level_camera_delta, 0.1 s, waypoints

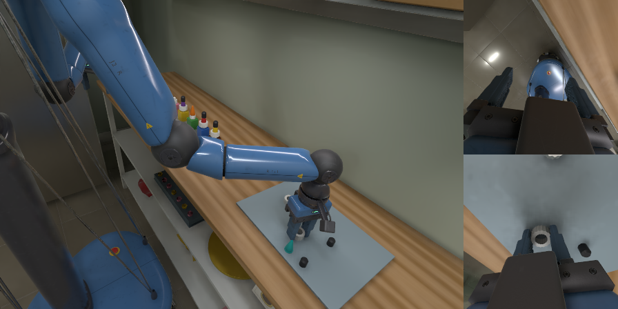R 230 533 422, 0 100 0, 96 0 29, 33. L -541 439 1041, 0 100 4, 98 1 -19, 94. Base. Camera 555, 6 57 82, 100 -10 0

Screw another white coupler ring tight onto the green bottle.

R500500500500501500495 L500500500 B500500500
